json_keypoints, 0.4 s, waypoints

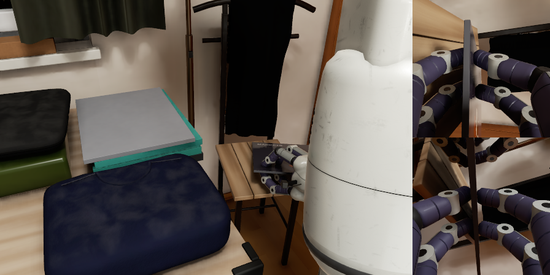R 657 163 534, 30 95 1, 26 -10 96, 4, tips 29 -25 235, 29 4 223, -29 5 223, -29 -25 235. L 620 346 552, 82 51 -25, 31 -4 95, 2, tips 30 -2 226, 29 -30 236, -29 -28 236, -29 1 222. Camera -339 551 1238, 85 2 -52, 3 -100 0
{"right": {"points": [620.3, 48.2, 532.2, 653.4, 163.7, 522.3, 659.7, 161.4, 545.3], "thumb": [29.5, -25.3, 234.7], "index": [29.5, 4.2, 223.2], "middle": [-29.5, 5.1, 223.5], "ring": [-29.5, -24.6, 234.7]}, "left": {"points": [520.7, 285.3, 582.6, 623.1, 345.7, 563.0, 616.2, 346.5, 541.9], "thumb": [29.6, -1.9, 226.1], "index": [29.5, -29.7, 235.8], "middle": [-29.5, -27.6, 235.7], "ring": [-29.5, 0.6, 222.1]}}

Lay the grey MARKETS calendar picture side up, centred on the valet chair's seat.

{"right": {"points": [620.1, 48.7, 532.6, 654.1, 164.0, 525.1, 659.4, 162.0, 544.2], "thumb": [29.5, -15.8, 231.3], "index": [29.5, -2.3, 220.1], "middle": [-29.5, -2.0, 220.3], "ring": [-29.5, -13.2, 230.5]}, "left": {"points": [515.4, 285.1, 580.6, 618.6, 345.1, 562.6, 610.8, 346.0, 538.9], "thumb": [29.6, 0.6, 226.1], "index": [29.5, -32.0, 235.6], "middle": [-29.5, -30.2, 235.4], "ring": [-29.5, 2.6, 222.3]}}
